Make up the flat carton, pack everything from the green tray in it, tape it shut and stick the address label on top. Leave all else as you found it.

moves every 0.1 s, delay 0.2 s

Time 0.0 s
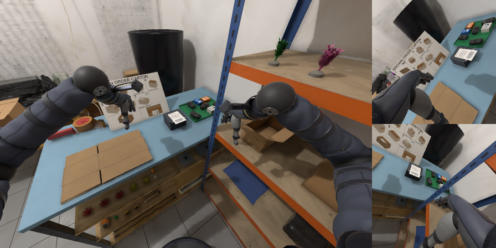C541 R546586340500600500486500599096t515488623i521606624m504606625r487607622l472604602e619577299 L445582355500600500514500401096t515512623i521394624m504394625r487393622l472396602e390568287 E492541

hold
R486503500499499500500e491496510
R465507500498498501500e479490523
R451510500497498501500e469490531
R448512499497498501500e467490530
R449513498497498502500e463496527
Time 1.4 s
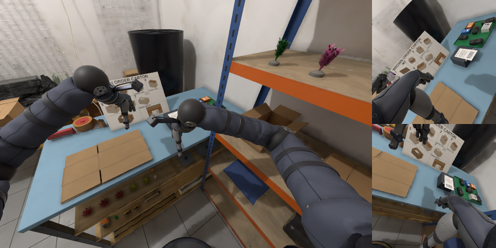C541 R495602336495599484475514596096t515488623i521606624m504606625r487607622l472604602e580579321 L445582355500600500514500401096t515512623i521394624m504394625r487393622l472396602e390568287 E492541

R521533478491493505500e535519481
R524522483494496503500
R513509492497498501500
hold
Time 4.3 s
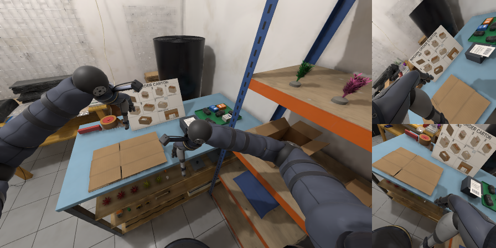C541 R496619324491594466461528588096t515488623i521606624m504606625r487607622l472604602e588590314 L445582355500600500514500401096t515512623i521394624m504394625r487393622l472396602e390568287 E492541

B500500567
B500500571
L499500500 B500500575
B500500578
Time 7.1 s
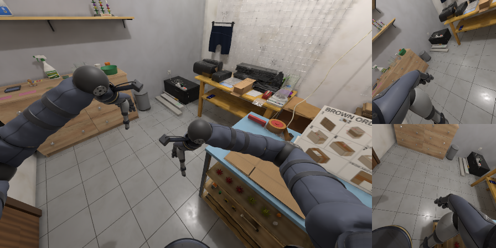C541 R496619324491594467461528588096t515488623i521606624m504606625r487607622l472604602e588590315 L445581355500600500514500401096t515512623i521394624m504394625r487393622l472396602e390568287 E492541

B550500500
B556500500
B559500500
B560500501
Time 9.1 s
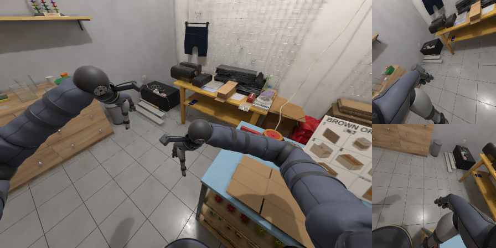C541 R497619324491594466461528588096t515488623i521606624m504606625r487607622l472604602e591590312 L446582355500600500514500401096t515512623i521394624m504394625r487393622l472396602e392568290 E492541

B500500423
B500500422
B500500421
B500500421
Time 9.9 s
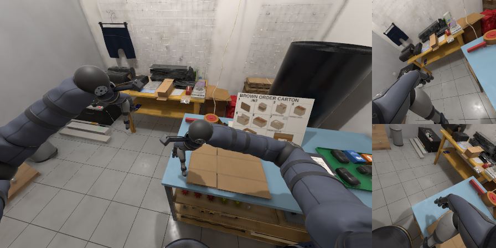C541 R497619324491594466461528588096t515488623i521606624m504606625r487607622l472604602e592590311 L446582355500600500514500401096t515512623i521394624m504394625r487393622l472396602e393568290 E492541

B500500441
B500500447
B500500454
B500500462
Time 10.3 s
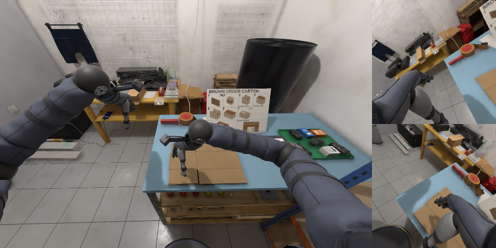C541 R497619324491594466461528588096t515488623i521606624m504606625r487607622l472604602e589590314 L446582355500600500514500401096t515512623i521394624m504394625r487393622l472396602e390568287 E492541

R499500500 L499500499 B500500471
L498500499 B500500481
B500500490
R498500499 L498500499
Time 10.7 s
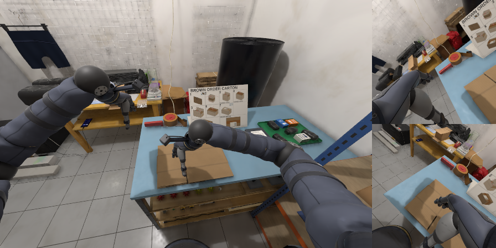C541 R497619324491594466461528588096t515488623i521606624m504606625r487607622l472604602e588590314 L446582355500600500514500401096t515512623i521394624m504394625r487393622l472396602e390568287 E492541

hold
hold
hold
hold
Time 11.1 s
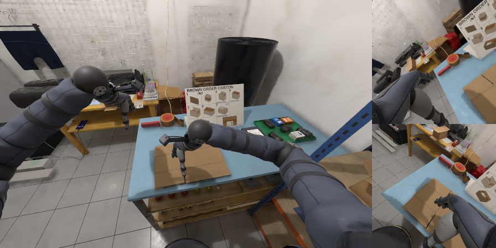C541 R496619324491594466461528588096t515488623i521606624m504606625r487607622l472604602e588590314 L445582355500600500514500401096t515512623i521394624m504394625r487393622l472396602e390568287 E492541

E509501
E532503
E562505
E584507
E585507
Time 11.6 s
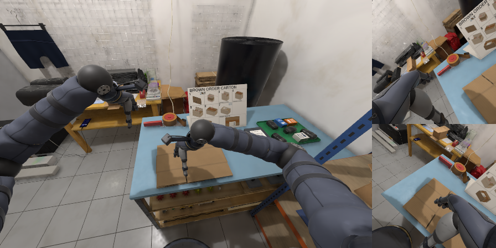C541 R498619324490594467463528589096t515488623i521606624m504606625r487607622l472604602e590590313 L448582356500600500512500401096t515512623i521394624m504394625r487393622l472396602e391568289 E493541

E564505
hold
hold
hold
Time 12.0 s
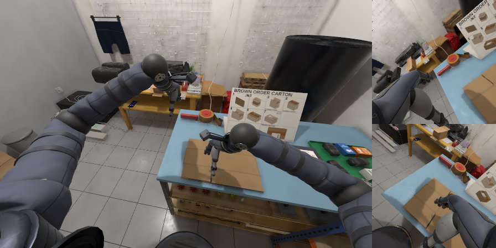C543 R532619320479594472497528596096t515488623i521606624m504606625r487607622l472604602e613590277 L496581368500600500476500403096t515512623i521394624m504394625r487393622l472396602e419567326 E514543

hold
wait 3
Lt507496501i500497499m500499500
Lt537473501i501491496m500491499r500496499
Lt557443487i503475486m500478495r498487495l497496497
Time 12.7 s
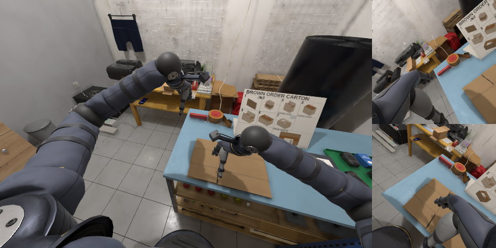C543 R536619319478594473502528596096t515488623i521606624m504606625r487607622l472604602e615590271 L503581369500600500471500404096t515512623i521394624m504394625r487393622l472396602e424567330 E517543

Lt549419466i505470479m500462483r496472485l494491493
Lt509414453i505473478m500465480r496470480l490484486
Lt485441465m500479484l491484485
Lt479471483i501492491m501492492r499490491l494490489
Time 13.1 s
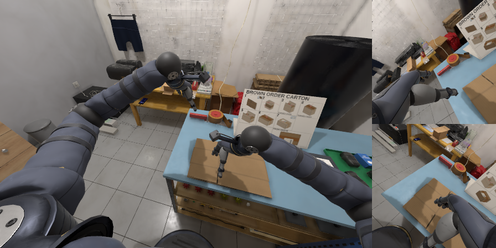C543 R536619319478594473502528596096t515488623i521606624m504606625r487607622l472604602e615590271 L503581369500600500471500404072t575458611i524372612m504369619r485378616l469393601e424567330 E517543

Lm501497497r499495495
Lt493496499m500497496l499497496
Rt507504501i500503499m500501500 Lm500497496l499497497
Rt537527501i501509496m500509499r500504499 Lm500499499
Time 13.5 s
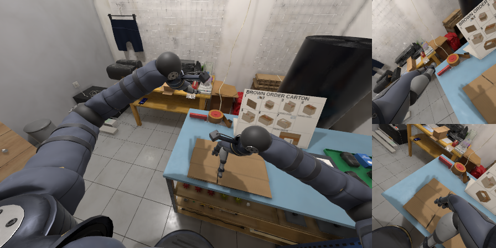C543 R536619319478594473502528596096t515488623i521606624m504606625r487607622l472604602e615590271 L503581369500600500471500404030t561400576i526360601m504349606r483356599l461380589e424567330 E517543

Rt557557487i503525486m500522495r498513495l497504497 Lt499499499l499498497
Rt549581466i505530479m500538483r496528485l494509493 Lm500501501l499498497
Rt509586453i504527478m500535480r496530480l490516486 Ll500500499
Rt485559465i503515485m501521484l491516485 Lt500499499
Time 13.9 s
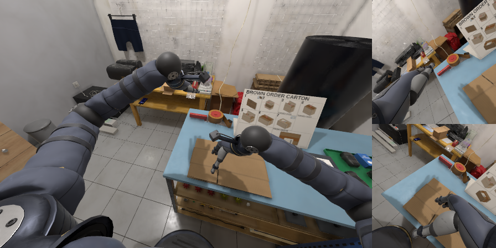C543 R536619319478594473502528596088t553514623i522616620m504617624r487612620l471605602e615590271 L503581369500600500471500404029t556397576i526360601m504346601r482355597l460378586e424567330 E517543

Rt479530483m501508492r499510491l494510489
Rt487511494m500503497r499505495
Rt493505498m500503496l499503496 Lt501500500
R507501500499504502500l499503497 L497507497500503500500
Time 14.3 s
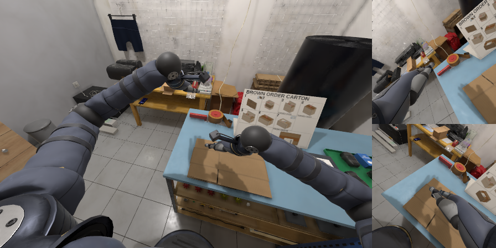C543 R536619319478594473502528596031t563599577i526640602m505651606r483642600l461620589e615590271 L503581369500600500471500404028t556396574i526360601m504347602r482355597l460378585e424567330 E517543

R517501501498510506500 L493518493501508499500t499500500
R522502502497514508500t498501500l499502497 L491526491502511498500t497499500
R524502502497515509500t500500499l499502497 L491527490502512498500t496499500
R524502502497515509500l500500499 L491527490501512498500t499500500
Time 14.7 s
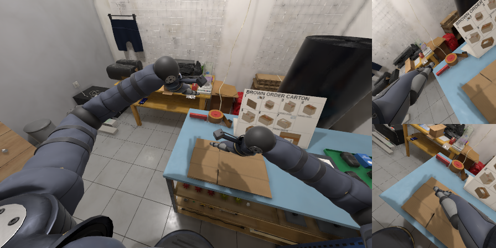C543 R540619319472592474508529595028t556604575i526640601m504653602r482645597l460622587e618591268 L502585367500600501465501406028t557397574i526360601m504347602r482355597l460378585e421570328 E517543

R524502502497515508500t501500500 L491527490501511498500
R524502503497515508500 L490527490501511498500
R523502502497515509500 L490527490501512498500
R523503501497515509500t499500500 L490527491501512498500
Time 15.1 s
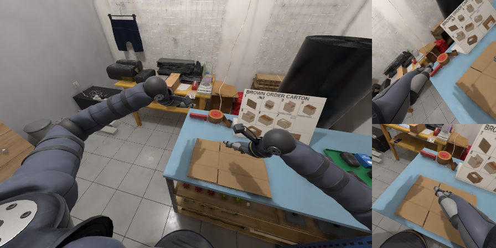C543 R549619320454586478525536590028t555604574i526640601m504654602r482645597l460622585e624592257 L498597363503600503449504414028t555396574i526360601m504347602r482355597l460378585e410576321 E517543

R524503501497515508500 L490527491501511498500
R524502502497515508500 L491527490501511498500
R523502502497515509500 L491528490502511499500
R523503501497515509500 L490528491502511499500
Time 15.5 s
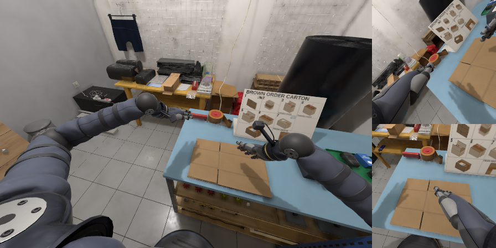C543 R559620322439578487540544580028t555604574i526640601m504654602r482645597l460622585e629592247 L494609359507600504435507425028t555396574i526360601m504347602r482355597l460378585e400580313 E517543

R523503501497515508500 L490527491501512498500
R523502502497515508500 L490527491501512498500e486496486
R523502501497515509500 L490527491501511498500
R522503501497515509500 L491527491501511498500
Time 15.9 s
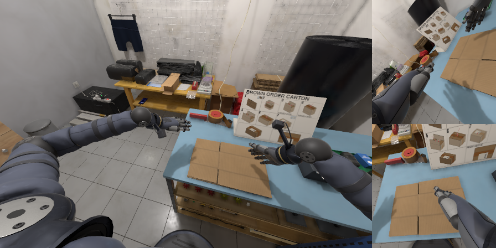C543 R568621323429570497549553569028t555604574i526640601m504654602r482645597l460622585e632591238 L490620355509599505424510436028t555396574i526360601m504347602r482355597l460378585e393581305 E517543

R522503501497515508500 L491527491501511498500
R522503501497515508500 L490527491501511498500
R522503501497515509500e505492485 L490528491502512499500
R522502501497515509500 L491527491502512499500
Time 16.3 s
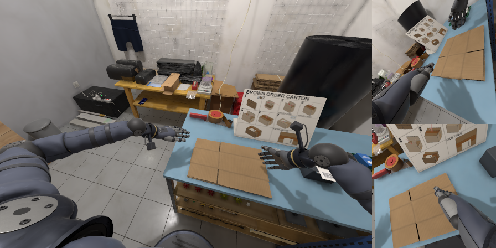C543 R579622324420559514556564552028t555604574i527640601m504654602r482645597l460622585e635590230 L486633351513599505413514453028t555396574i526360601m504347602r482355597l460378585e388580300 E517543

R523502501497514508500 L491527491501511498500
R522502501497515508500i500503496 L490527491501511498500
R521503501497515509500 L490527490502512499500
R516502501498511506500 L493520493502509499500
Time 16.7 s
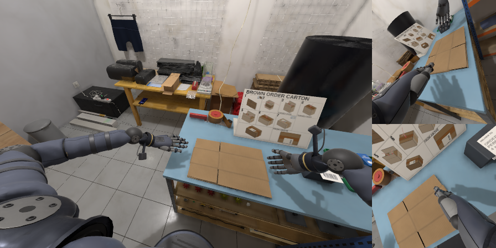C543 R589622325418549530557574536028t555604574i527640601m504654602r482645597l460622585e636587224 L482646347517598504406517469028t555396574i526360601m504347602r482355597l460378585e387581297 E517543

R507501500
L500501500500501500500
R500500500500500500500
hold
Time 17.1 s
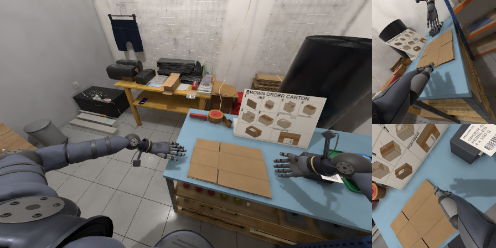C543 R595623326420543541555580524028t555604574i526640601m504654602r482645597l460622585e637586221 L479654344519598504404519481028t555396574i526360601m504347602r482355597l460378585e387584296 E517543

R500502500 L500503500i500497496
R500505499 L501507500
R500510499 L501513500
R501514499 L501518501
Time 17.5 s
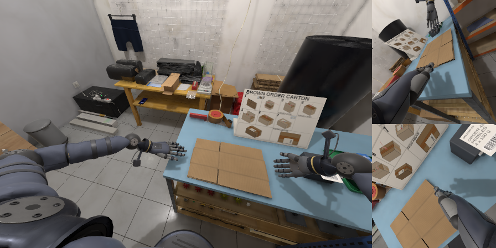C543 R596623326420543541555580524028t555604574i526640601m504654602r482645597l460622585e637586221 L479654344519598504404519482028t555396574i526360601m504347602r482355597l460378585e387584296 E517543

R501516499500501500500 L502520501500501500500i501497496
R501517499 L502521501
R501514499 L502518500
R501510500 L501513501
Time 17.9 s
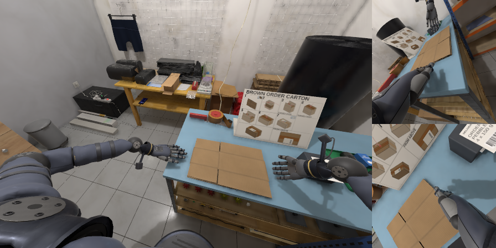C543 R596629326420543542555580524028t555604574i526640601m504654602r482645597l460622585e636587220 L480662344519598504403519482028t555396574i526360601m504347602r482355597l460378585e389588296 E517543

R501506500 L500510500
R501503500 L501508500i500499498
Li500499498
hold
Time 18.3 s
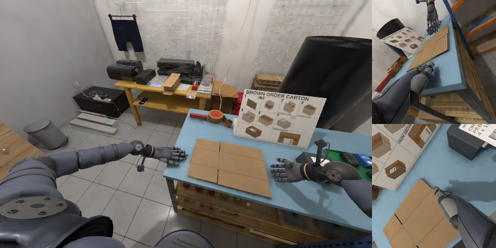C543 R596634326420543542555580524028t555604574i526640601m504654602r482645597l460622585e636589220 L480666345521598505404522483031t555396574i527357597m505345600r482354597l460378585e391592296 E517543

Lm499503503
Li499500498m499503504
Li499500498m499504505r500501501
R501501502 Li499500498m499505505
Li500500497m499505506
Li500499496m499505506r500501501
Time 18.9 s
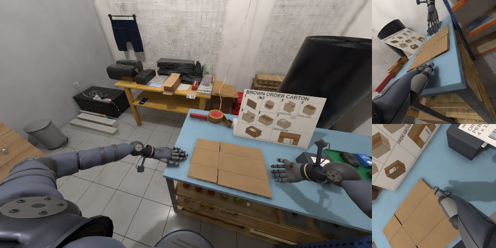C543 R597634325420543542555580524028t555604574i526640601m504654602r482645597l460622585e636589220 L481667345522597505404523483031t555396574i527356597m505344599r482354597l460378585e391593296 E517543

R500500501 Lm499506506
Li500500499m499506506r500502502
L499504499i500499501m499507507
R497501500 L502501495m499506507
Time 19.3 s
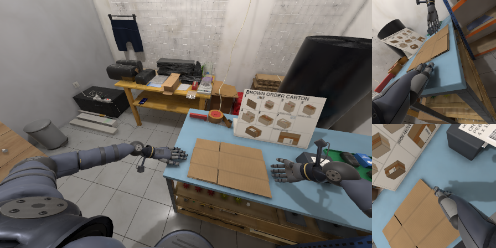C543 R597634326420543542555580524028t555604574i526640601m504654602r482645597l460622585e636589220 L481667345522597505404522483031t555396574i527355593m504344599r482354596l460378585e391593296 E517543

R493502500500499500500 L504499492i500501503
R489502502 L505500493498500503500i500502503m501506507r501502502e501495506
R486500504 L505502496m503506507
R483500505 L506503497i500501501m504506507
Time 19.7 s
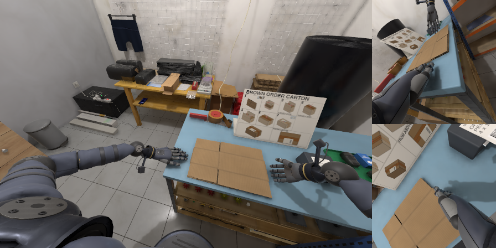C543 R595634326420543542555580524028t555604574i526640601m504654602r482645597l460622585e635590220 L481666344521598505404522482031t555396574i527354594m502346601r482355597l460378585e391592296 E517543

R482500505 L507504497r501501502
R483500505 L506505497m505505506
R484499504 L506505496r501500500
R485497504 L506506496m506504504r500499499
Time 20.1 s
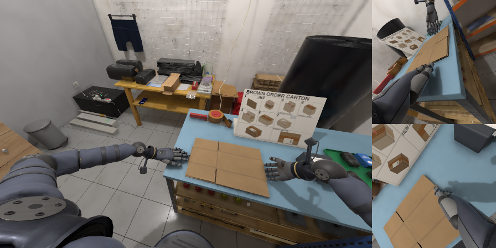C543 R588634327420543541556579524029t555604574i526640601m504655600r482647596l460622585e634592223 L484665343521598505404522481029t555396574i527356597m501347603r483357599l460378585e391591297 E517543

R487494504m500496506r500496505 L506506497r500498498
R489490503r500495507 L506506497m507502502
R491487502m500492511r500492510 Lm508502502r499499499
R492486502m500490513r500490513 Lm509501501
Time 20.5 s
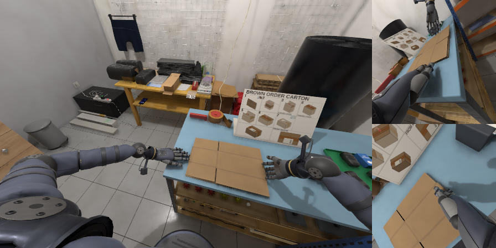C543 R585633328422546542558578523032t555604574i526640601m504661591r482652587l460622585e633594226 L485665343523597506405523480028t555396574i526357597m501350605r483356598l460378585e391592297 E517543

R493485503m500489514r500489514 Li502499499m509500501
R492483503m500488515r500488515 Lm510500500
R491481502m500485517r500487515 Lm511500500
R490477502m499484517r500487515 Li502499498m511499499
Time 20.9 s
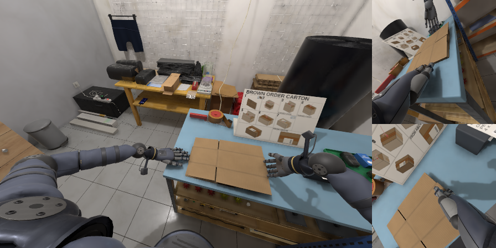C543 R585628328422547542559578523032t555604574i526640601m504661592r482652588l460622585e634592227 L485665343523597506405524480028t555396574i526357598m501350605r482355597l460378585e391592297 E517543

R489472503m499487514r499489513 Lm511500500
R483471504m499488512r499489512e500495512 Lm511499499
R479473506m499489511r499489511 Li501500500
R474477507m499491509r499491509 Lm510499498
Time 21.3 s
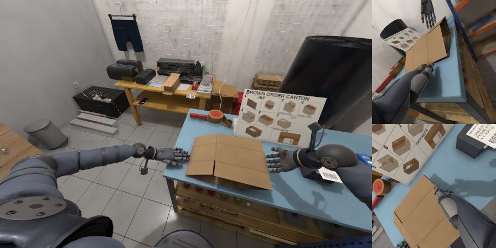C543 R583616329422546542559578523028t555604574i526641601m505653602r483644598l460622585e635589229 L485666343523597506405524479029t555396574i527356596m503349604r482355597l460378585e392592297 E517543

R470483508m499493507
R465490509r498495504 Lm510499498
R462496510500499505500m498494505r498496503
R461502510m497495505r497497503 Li502501502
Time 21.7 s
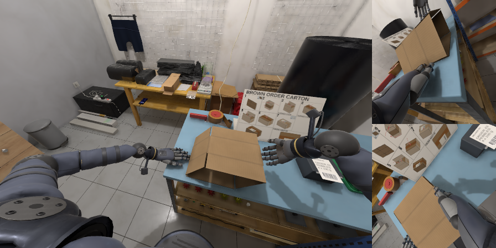C543 R574605331422546542559577524026t555604574i526641601m505648607r484640603l460622585e634589239 L485666343523597505405523479030t555396574i526355595m504348603r482355597l460378585e392592297 E517543

R462504512m496498502r498497503 L504504497m509499498
R464502510m498500500r499498502 Li499501501m506501501r500499499
R465503508m499502498r500499500
R466505508m500503497r501501499 Lm505502502
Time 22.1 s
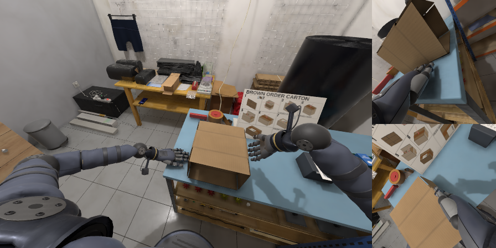C543 R558603335421545541557579524024t555604574i526641601m504646610r481638605l460622585e627593251 L485667342522598504405522480031t555396574i528356596m509345600r482354597l460378585e392592297 E517543

R468508509m500503497e482507521 Lm504502502
R470512509m500503497r501503498 Lm503502503
R474513506501500501500m500503497r500504496 Li500501502m503503504
R486510501503499501500m501503497r500503496 L499501497i500502502m502503503
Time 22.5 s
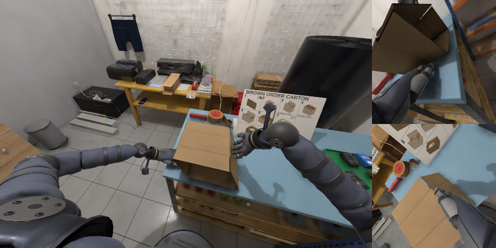C543 R543606339420543541556580524026t555604574i526641601m503649607r482640603l460622585e619597261 L486667342521598504404521480031t555396574i527356596m509344599r482353596l460378585e392592298 E517543

R502505496505498502500m501502497 L497500495m501502503
R520499489508498503500r500501499 L495498493i500501501m501504504
R531492483510497503500 L493497493i500501501m500504504
R536490480510497503500 L492495493i500500501m499502502
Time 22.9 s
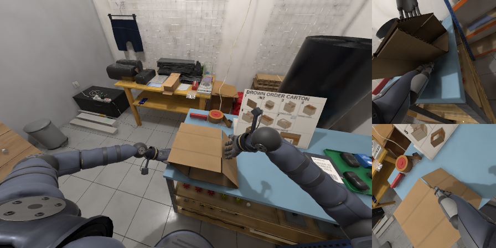C543 R537610340419541542554579528028t555604574i526641600m504653603r482644598l460622585e616601262 L485666341521598504404521481030t555396574i527357597m508345601r482353596l460378585e392592297 E517543

R538491481511497503500r500500499e531485447 L491494493i500499500m499501501
R537496481512496503500i500503496r500499500 L490490493m498500499
R533500482511495503500 L492486494i500499498m498499498
R519501489507497502500 L495490496m498497496
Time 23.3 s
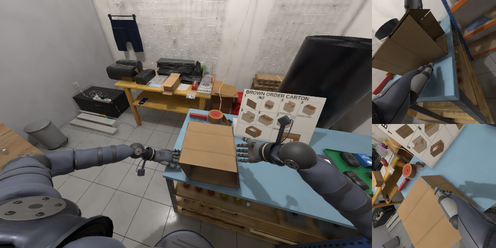C543 R552606332415530544549576543028t555604574i526641600m504653602r482645597l460622585e628597242 L482664339519598504404520482028t555396574i527356597m507349606r482353596l460378585e389588296 E517543

hold
Ri501503496 Li500499498
R499500502i501502497 Li500498497
Ri501502497 Lm499496495
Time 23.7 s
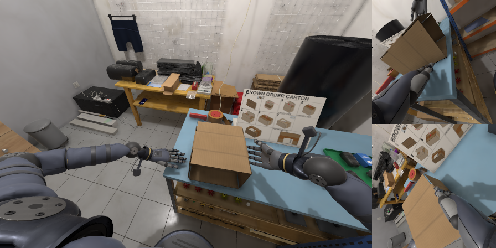C543 R560605327413523543545572553028t555604574i526641600m504653601r482644597l460622585e634592227 L479660337519598504404519482027t555396574i526358599m505351607r482353596l460378585e386585295 E517543

R501500499i501503496 L501499500i500498497
R501500498i500503496 L501499500
hold
R499500500i500500499
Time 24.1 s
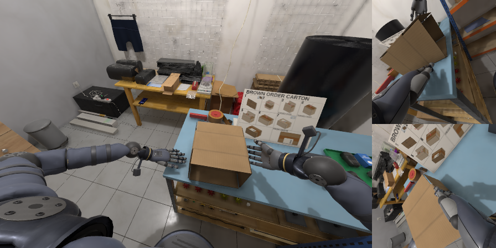C543 R561605327413523543545572553028t555604574i527641600m504653601r482644597l460622585e634592227 L479660337519598503404519482027t555396574i526359600m504350607r482353596l460378585e386585294 E517543

R499500500i500501498
Ri500502497
hold
R508505494504498501500 L496491497
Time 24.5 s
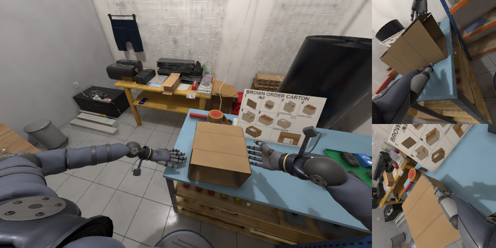C543 R561605327413523543545572553028t555604574i526640601m504653601r482644597l460622585e634592227 L480660337519598503404519482027t555396574i526359601m504350606r482353596l460378585e386585294 E517543

R522513485510495503500 L492478493
R528515482512494503500 L491473492
R523512485510495502500 L493478493
R516501497506496500500 L494486499498496500500
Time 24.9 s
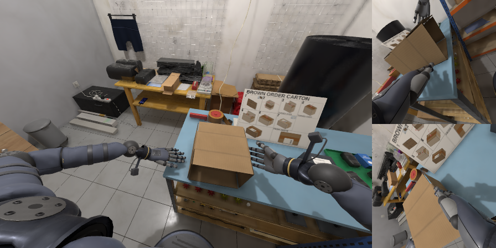C543 R565608324411519541542569559028t555604574i526640601m504653601r482644597l460622585e636588218 L478655335519598503404519482027t555396574i526359601m504350606r482353596l460378585e384581292 E517543

R511485511502496498500 L493493506494489501500
R508474519500496496500 L493496510491486502500
R507473519499495495500 L494496509491485501500
R507473518499495495500 L495496509492484501500
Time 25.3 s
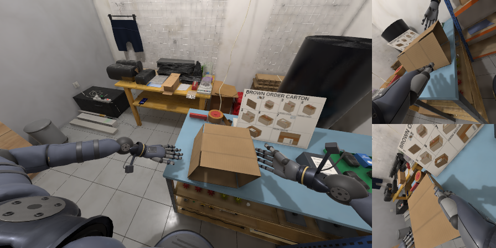C543 R573607322408514537537563569028t555604574i526640601m504653601r482644597l460622585e638582213 L475648335518598501405518474027t555396574i526359601m504350606r482353596l460378585e381575291 E517543

R507473517499496495500 L495496509492484501500
R507474518500496495500 L495496509492484500500
R507475518500495495500 L495496508492484499500
R507476517500495496500 L496496508493484499500
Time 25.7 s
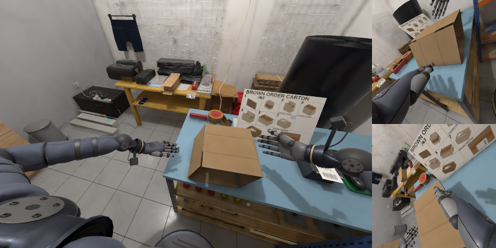C543 R576596330407522530537561570028t555604574i526640601m504653601r482644597l460622585e638583223 L472647339517598492414511450027t555396574i526359601m504350606r482353596l460378585e380574291 E517543

R507477516500496496500 L496495508493484499500
R506477516500496496500 L496495507493484499500
R506478516501495496500 L496495507494484499500
R506479515501495496500 L497496506494484498500
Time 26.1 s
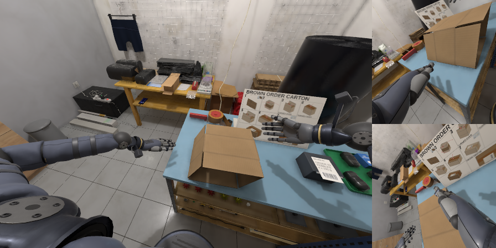C543 R579585338407528523536559573028t555604574i526640601m504653601r482644597l460622585e637583234 L470645342522597486430505429027t555396574i526359601m504350606r482353596l460378585e380573290 E517543

R506480513501496497500 L498496506494484497500
R505482512501496497500 L498495505495483497500
R505483512501496497500 L498495505496483496500
R505485511502496497500 L499495504496484495500
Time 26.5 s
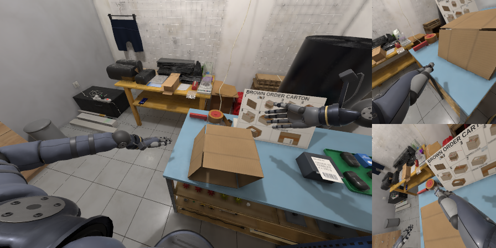C543 R582576344407533517533556576028t555604574i526640601m504653601r482644597l460622585e635580245 L469643345529594483449499414027t555396574i526359601m504350606r482353596l460378585e380573290 E517543

R504487510502496497500 L501495503496484495500
R504490508502496498500 L502494503497484494500
R504492506503496499500 L503494501497484493500
R503495503504497499500 L505494500498484492500
